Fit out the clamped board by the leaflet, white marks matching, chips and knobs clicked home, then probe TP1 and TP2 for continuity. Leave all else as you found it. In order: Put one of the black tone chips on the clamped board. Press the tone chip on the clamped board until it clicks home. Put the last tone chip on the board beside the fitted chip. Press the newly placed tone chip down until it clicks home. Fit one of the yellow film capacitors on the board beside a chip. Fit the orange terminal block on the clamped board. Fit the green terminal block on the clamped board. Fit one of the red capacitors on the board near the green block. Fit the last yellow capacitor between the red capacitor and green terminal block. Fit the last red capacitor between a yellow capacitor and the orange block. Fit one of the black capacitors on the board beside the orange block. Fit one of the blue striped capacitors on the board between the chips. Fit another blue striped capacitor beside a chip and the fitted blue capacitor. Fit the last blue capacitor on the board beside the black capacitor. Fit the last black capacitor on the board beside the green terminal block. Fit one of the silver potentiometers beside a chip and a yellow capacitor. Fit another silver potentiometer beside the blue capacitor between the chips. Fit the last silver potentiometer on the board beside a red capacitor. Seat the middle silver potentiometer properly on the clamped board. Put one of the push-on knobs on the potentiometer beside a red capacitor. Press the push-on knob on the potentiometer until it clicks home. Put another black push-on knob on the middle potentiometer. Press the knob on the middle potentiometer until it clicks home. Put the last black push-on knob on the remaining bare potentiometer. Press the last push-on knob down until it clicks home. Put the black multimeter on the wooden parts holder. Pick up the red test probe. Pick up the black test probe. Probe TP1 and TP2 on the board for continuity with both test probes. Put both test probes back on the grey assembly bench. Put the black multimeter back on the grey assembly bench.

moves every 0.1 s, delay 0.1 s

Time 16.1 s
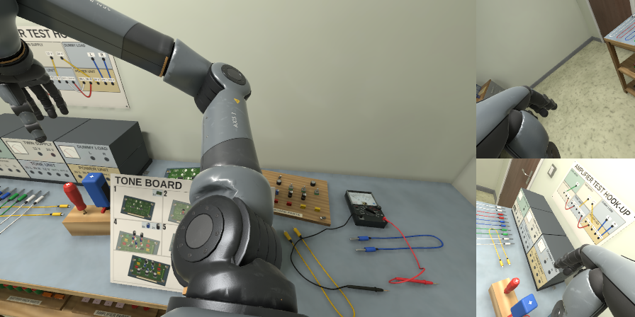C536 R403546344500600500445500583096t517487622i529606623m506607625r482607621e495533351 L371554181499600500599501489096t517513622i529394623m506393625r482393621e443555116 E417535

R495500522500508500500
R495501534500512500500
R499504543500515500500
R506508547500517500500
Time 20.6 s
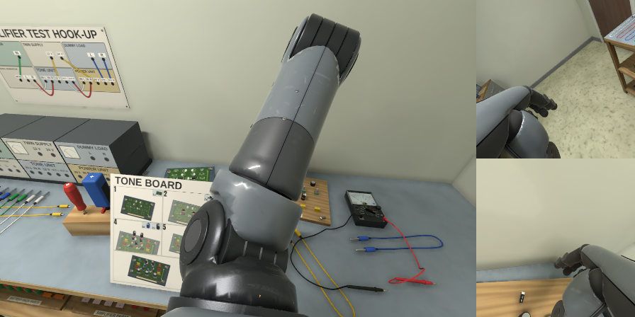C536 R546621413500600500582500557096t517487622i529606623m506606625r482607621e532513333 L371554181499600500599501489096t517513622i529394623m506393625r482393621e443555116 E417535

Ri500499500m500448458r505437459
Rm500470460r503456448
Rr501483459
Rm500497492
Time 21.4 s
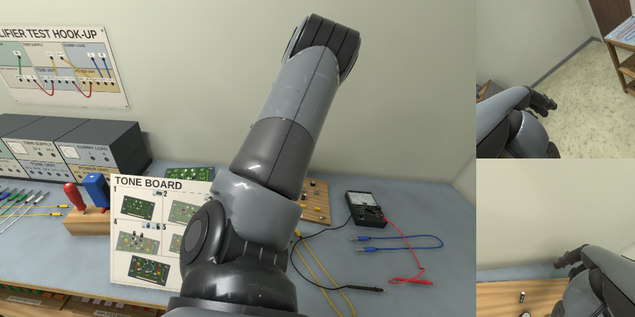C536 R546621413500600500582500557070t517487622i529604624m506544576r487540567e532513333 L371554181499600500599501489096t517513622i529394623m506393625r482393621e443555116 E417535

R500508504t500510501i499489495
R500508504t500510498i499490489
R500508504t500510493i499489486
R501507504t500511488i499489489
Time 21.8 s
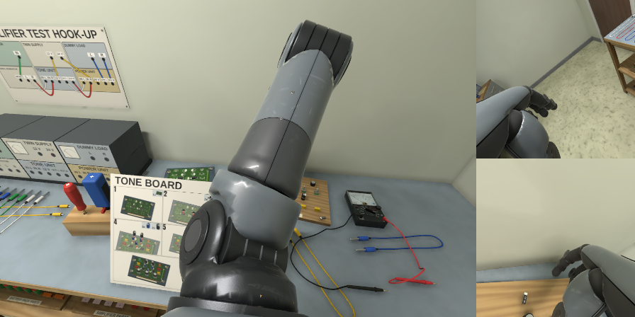C536 R546624415500600500582500557048t517500624i527585620m506544575r487540567e531516336 L371554181499600500599501489096t517513622i529394623m506393625r482393621e443555116 E417535

R501507503t500512486i499490494
R500508503t500511489i499490498
R500507504t500511494i499495499
R500508504t500510498i500495500
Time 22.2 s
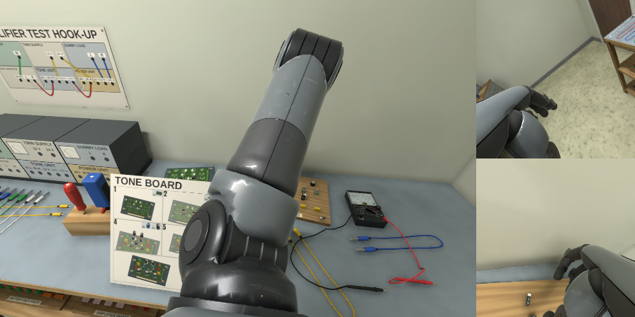C536 R546628416500600500582500557026t517515610i526571609m506544575r487540567e529518338 L371554181499600500599501489096t517513622i529394623m506393625r482393621e443555116 E417535

R501508503500501499500t500504500
R500508502
R500508502t500501500
R500508501t500502500
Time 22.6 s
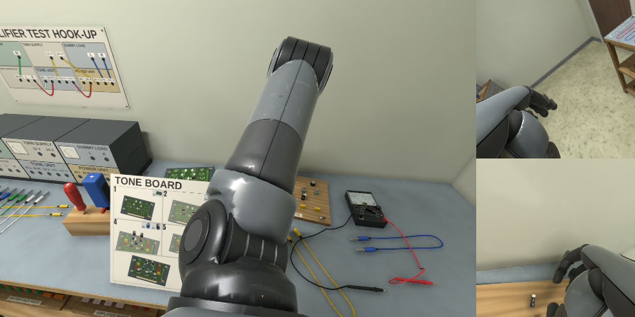C536 R546631418500600500583500556016t517523608i526567609m506544575r487540567e527521341 L371554181499600500599501489096t517513622i529394623m506393625r482393621e443555116 E417535

R500508501t500500499i500499499
R500508500t501504499i500495498m500500498r500500498
R500508500t500502500i500501500m500500501r500500499
R501508500i500501501m500500501
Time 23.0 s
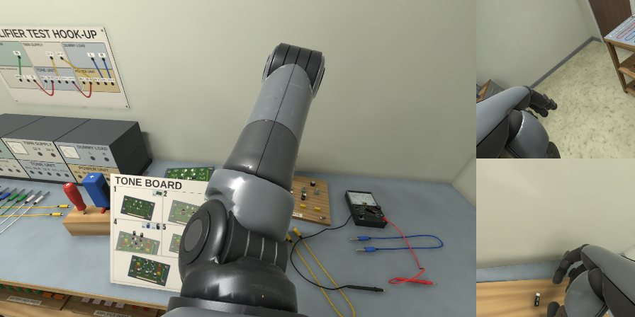C536 R546635418501600500583500556014t517524607i526565608m506544574r487540567e526523343 L371554181499600500599501489096t517513622i529394623m506393625r482393621e443555116 E417535

R500509500i500503501m500500501r500500501
R500508500
R500508500
R500508500
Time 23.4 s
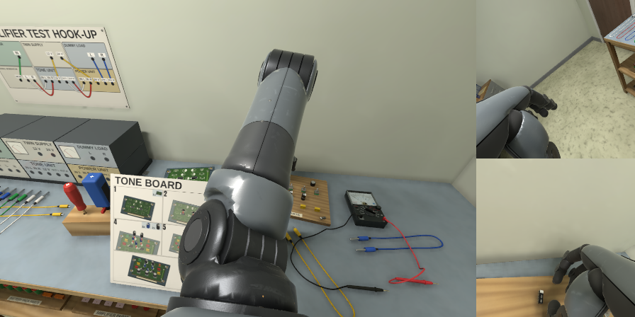C536 R547638418501600500583500556012t517527608i526567609m506544575r487540567e524525344 L371554181499600500599501489096t517513622i529394623m506393625r482393621e443555116 E417535

R500508500e492505505
R500508500e492504504
Re495503503
R500502500
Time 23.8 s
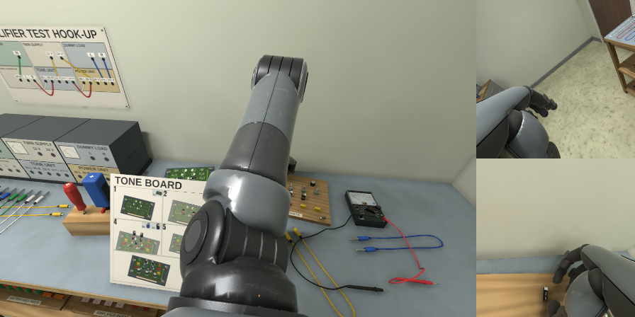C536 R547642418501600500583500556012t517527608i526567609m506544575r487540567e521527346 L371554181499600500599501489096t517513622i529394623m506393625r482393621e443555116 E417535

hold
hold
R500503501500497501500
R500507503501495501500
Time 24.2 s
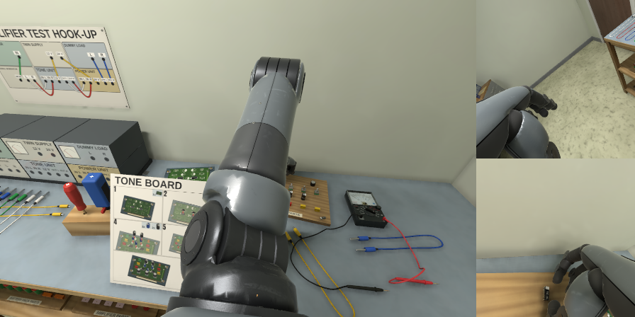C536 R547643418501600500583500556012t517527608i526567609m506544575r487540567e520528347 L371554181499600500599501489096t517513622i529394623m506393625r482393621e443555116 E417535

R500510503
R500510501500499500500
hold
hold
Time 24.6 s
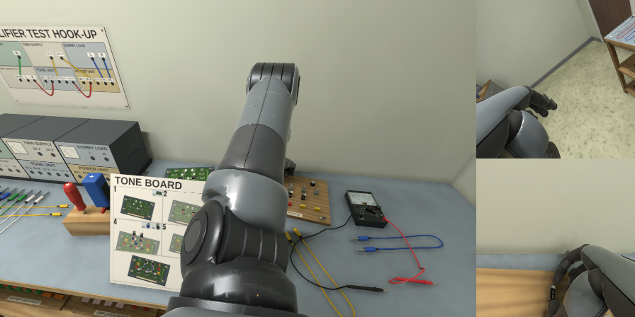C536 R546646419500600500580500560012t517527608i526567609m506544575r487540567e519530348 L371554181499600500599501489096t517513622i529394623m506393625r482393621e443555116 E417535

hold
hold
R501501500t500503500i500497500
R501501500499500500500t500505500i500495500
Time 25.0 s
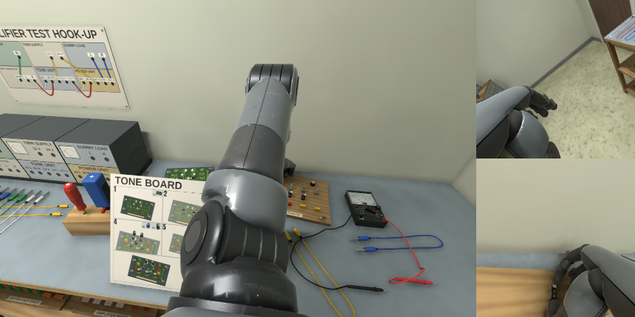C536 R546647419500600500580500560012t517527608i526567609m506544575r487540567e519530348 L371554181499600500599501489096t517513622i529394623m506393625r482393621e443555116 E417535

hold
Ri500495500
Rt500497500i500498500
R500500500t500499499i500498499m500500499r500500499
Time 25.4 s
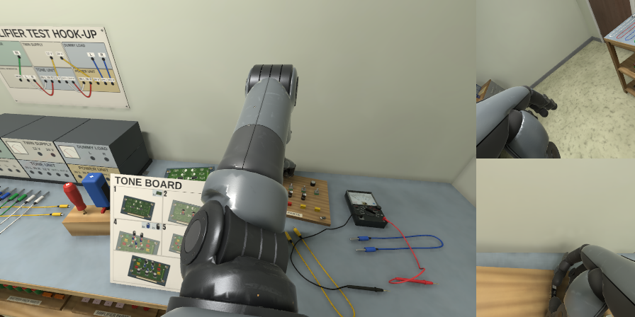C536 R547647419500600499580501560006t517531608i525562609m506544575r487540567e519531348 L371554181499600500599501489096t517513622i529394623m506393625r482393621e443555116 E417535

Rt501501498i500498498m500500497r500500497
Rt501504498i500497498
Rt500503499i500497499m500500497r500500497
Rm500500497r500500497
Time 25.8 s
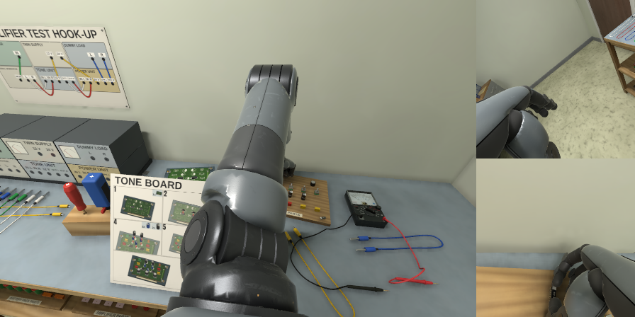C536 R547647419500600499580501560006t518529607i525561608m506544573r487540564e519531348 L371554181499600500599501489096t517513622i529394623m506393625r482393621e443555116 E417535

Rm500500497r500500497
Ri500496499m500500497r500500497
Rt501504499m500500497r500500497
R500499500e497500501
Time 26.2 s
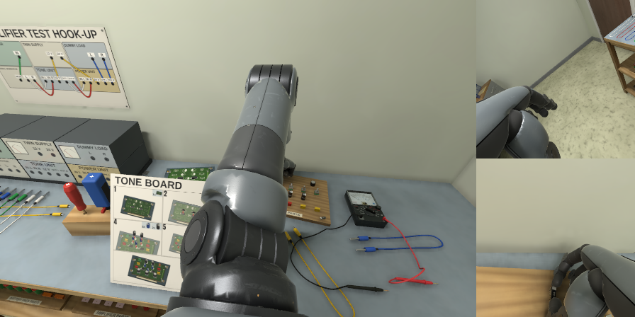C536 R547647419500600499580501560006t517529607i525561609m506544569r487540561e519531349 L371554181499600500599501489096t517513622i529394623m506393625r482393621e443555116 E417535

R500496500m500500497r500501498e498496499
R501492499e501493497
R499483499e504487494
R500478496500501501500e506483491
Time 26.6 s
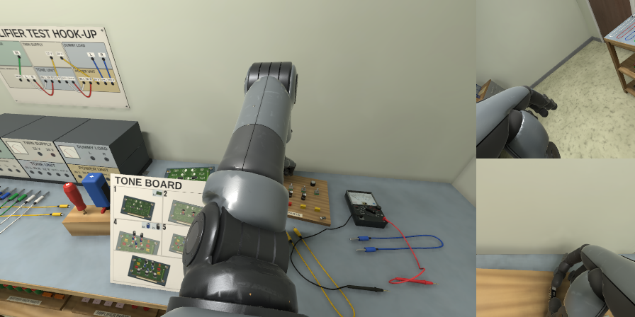C536 R547645419500600499580501560006t517530607i525560609m506544566r487541558e518529348 L371554181499600500599501489096t517513622i529394623m506393625r482393621e443555116 E417535

R500481489500507501500
R499489480500513500500
R498495476500517500500
R497498474500519500500
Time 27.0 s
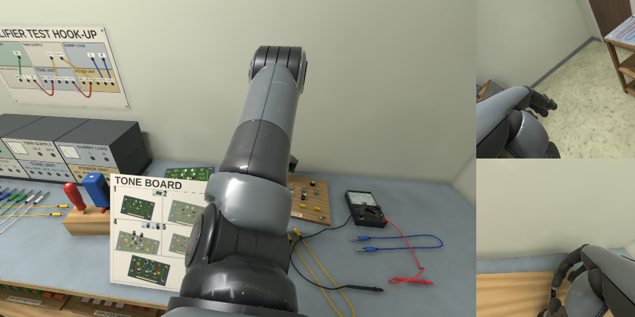C536 R546638414499600500586501552006t517530607i525560609m506544565r487541558e520522344 L371554181499600500599501489096t517513622i529394623m506393625r482393621e442555116 E417535

R496500475500519500500
R495500477500519500500
R494500477500519500500
R492499478500519500500
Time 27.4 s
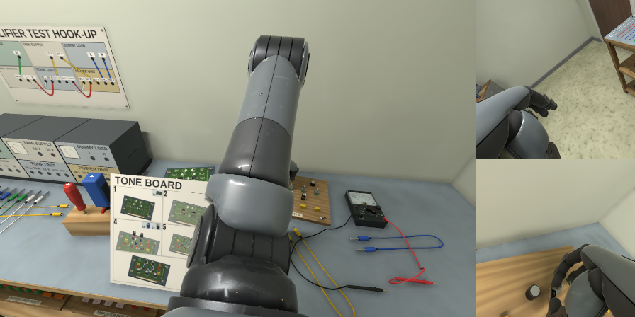C536 R545637403499600501597501526006t517530607i525560609m506544565r487541558e519519343 L371554181499600500599501489096t517513622i529394623m506393625r482393621e443555116 E417535

R491499479499519501500
R490499480499519501500
R488500481500518500500
R487500482500518500500
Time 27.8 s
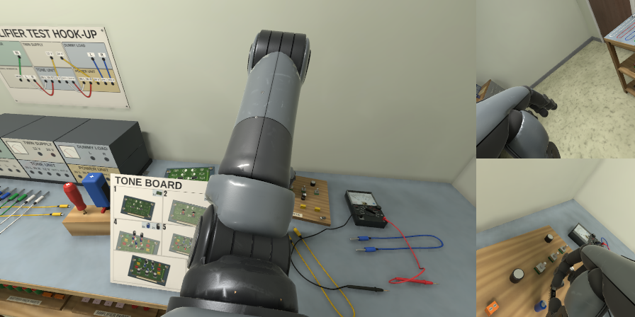C536 R541637394499600501600501497006t517530607i525560609m506544565r487541558e519517342 L371554181499600500599501489096t517513622i529394623m506393625r482393621e443555116 E417535

R484500483500519500500
R483500485500519500500
R481500487500519500500
R481500489500519501500
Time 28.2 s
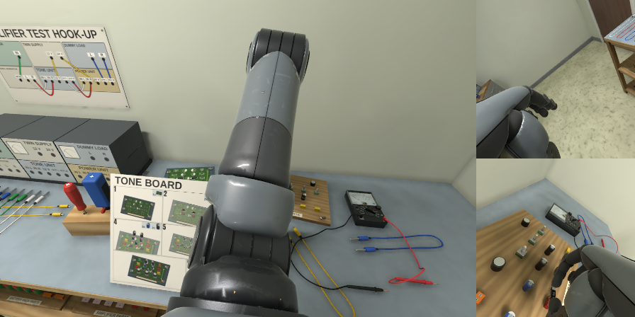C536 R534636387500600502595501470006t517530607i525560609m506544565r487541558e518517342 L371554181499600500599501489096t517513622i529394623m506393625r482393621e443555116 E417535

R479500491500518501500
R478500492500518500500
R478500495500519500500
R478501497500519501500
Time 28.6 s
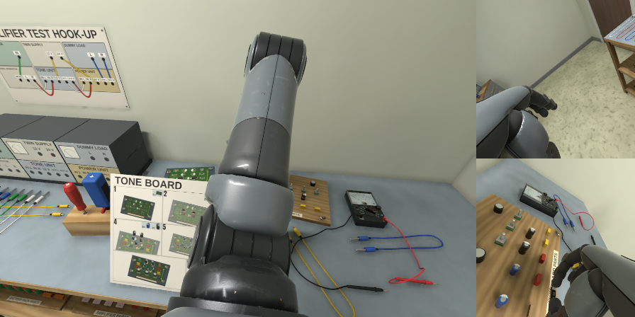C536 R526636382500600502583501445006t517530607i525560609m506544565r487541558e517519343 L371554181499600500599501489096t517513622i529394623m506393625r482393621e443555116 E417535

R478501499500519501500
R477500500500519500500
R477500501500519500500
R477501503500518500500
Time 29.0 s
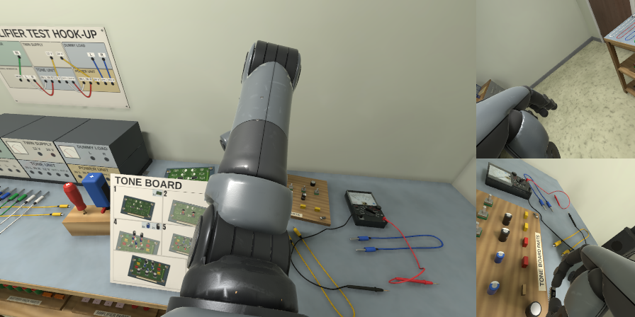C536 R516636381500600502564501423006t517530607i525560609m506544565r487541558e516522345 L371554181499600500599501489096t517513622i529394623m506393625r482393621e443555116 E417535

R478501504500518500500
R478501505500519501500
R478500506500519501500
R478501507500518500500
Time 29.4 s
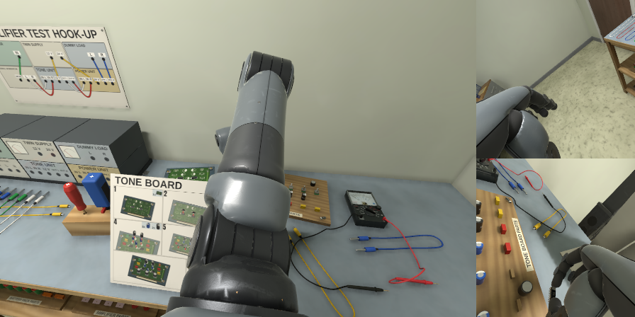C536 R506636383501600501540501408006t517530607i525560609m506544565r487541558e515527348 L371554181499600500599501489096t517513622i529394623m506393625r482393621e443555116 E417535

R478501508501518500500
R478501508501519500500
R479500508500519500500
R479500509500519501500
